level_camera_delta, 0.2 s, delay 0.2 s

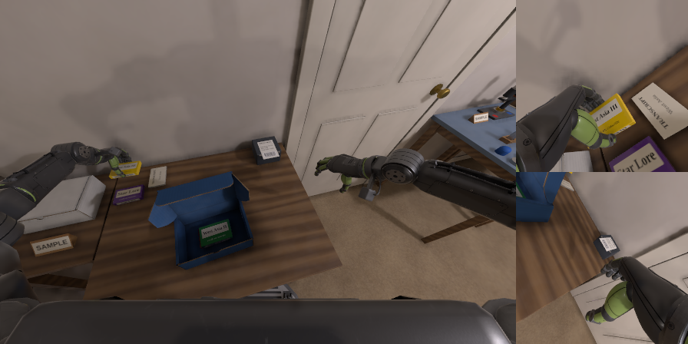R 251 492 343, 2 99 14, -71 -8 70, 83, tips 15 -2 124, 21 96 125, 4 96 125, -13 96 121, -28 97 106. L -570 572 468, -1 100 0, 18 1 -98, 64, tips 15 -7 125, 21 -86 126, 4 -86 126, -13 -86 122, -27 -82 109. Base. Head 0 52. Camera 1412, 0 79 61, 100 0 0

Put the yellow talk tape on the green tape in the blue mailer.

R500500500500500500499t500500500i500500500m500500500r500500500 L501461500500500500486t500482499i500510500m500506499r500502500l500500500 B500500500
